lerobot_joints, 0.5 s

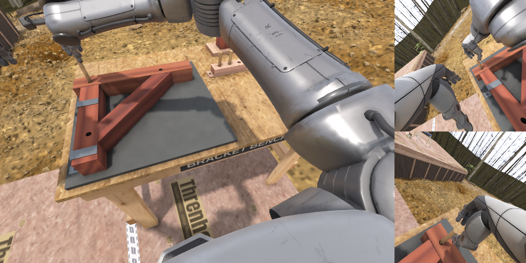R joints 102 24 -90 74 66 -52 65, 797 122 185, 14 5 -99, 93 34 15, 33, tips 14 25 134, 25 75 136, 6 75 135, -11 72 131. L joints 71 67 -40 126 70 -97 68, 612 236 256, 0 0 -100, -100 0 0, 104, tips 9 10 133, 25 -112 135, 7 -113 135, -11 -113 131. Torso joints 678. Base. Head -23 52. Camera 126 -28 482, 57 -25 -79, -40 -92 0
{"right_j1.pos": 102.1, "right_j2.pos": 24.0, "right_j3.pos": -89.6, "right_j4.pos": 74.1, "right_j5.pos": 65.9, "right_j6.pos": -52.4, "right_j7.pos": 65.5, "right_grip.pos": 32, "right_thumb_x.pos": 14.4, "right_thumb_y.pos": 25.3, "right_thumb_z.pos": 134.0, "right_index_x.pos": 25.2, "right_index_y.pos": 74.6, "right_index_z.pos": 135.5, "right_middle_x.pos": 6.3, "right_middle_y.pos": 74.5, "right_middle_z.pos": 135.2, "right_ring_x.pos": -11.1, "right_ring_y.pos": 72.0, "right_ring_z.pos": 131.3, "left_j1.pos": 70.6, "left_j2.pos": 66.8, "left_j3.pos": -39.9, "left_j4.pos": 125.9, "left_j5.pos": 69.5, "left_j6.pos": -97.1, "left_j7.pos": 68.0, "left_grip.pos": 100, "left_thumb_x.pos": 8.8, "left_thumb_y.pos": 9.9, "left_thumb_z.pos": 133.1, "left_index_x.pos": 24.9, "left_index_y.pos": -112.5, "left_index_z.pos": 134.8, "left_middle_x.pos": 6.5, "left_middle_y.pos": -112.6, "left_middle_z.pos": 135.3, "left_ring_x.pos": -11.3, "left_ring_y.pos": -113.2, "left_ring_z.pos": 131.3, "t1.pos": 677.9, "forward.pos": 0.0, "left.pos": 0.0, "turn_left.pos": 0.0, "pan.pos": -23.4, "tilt.pos": 51.6}

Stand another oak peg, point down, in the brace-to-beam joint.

{"right_j1.pos": 102.1, "right_j2.pos": 36.4, "right_j3.pos": -89.8, "right_j4.pos": 86.0, "right_j5.pos": 65.2, "right_j6.pos": -53.8, "right_j7.pos": 67.3, "right_grip.pos": 35, "right_thumb_x.pos": 14.2, "right_thumb_y.pos": 24.4, "right_thumb_z.pos": 134.5, "right_index_x.pos": 25.2, "right_index_y.pos": 76.7, "right_index_z.pos": 135.5, "right_middle_x.pos": 6.3, "right_middle_y.pos": 76.8, "right_middle_z.pos": 135.2, "right_ring_x.pos": -11.1, "right_ring_y.pos": 76.8, "right_ring_z.pos": 131.2, "left_j1.pos": 70.5, "left_j2.pos": 66.8, "left_j3.pos": -40.0, "left_j4.pos": 125.9, "left_j5.pos": 69.5, "left_j6.pos": -97.1, "left_j7.pos": 68.0, "left_grip.pos": 100, "left_thumb_x.pos": 8.8, "left_thumb_y.pos": 9.9, "left_thumb_z.pos": 133.1, "left_index_x.pos": 24.9, "left_index_y.pos": -112.5, "left_index_z.pos": 134.8, "left_middle_x.pos": 6.5, "left_middle_y.pos": -112.6, "left_middle_z.pos": 135.3, "left_ring_x.pos": -11.3, "left_ring_y.pos": -113.2, "left_ring_z.pos": 131.3, "t1.pos": 678.3, "forward.pos": -0.2, "left.pos": 0.0, "turn_left.pos": 0.0, "pan.pos": -23.3, "tilt.pos": 51.5}
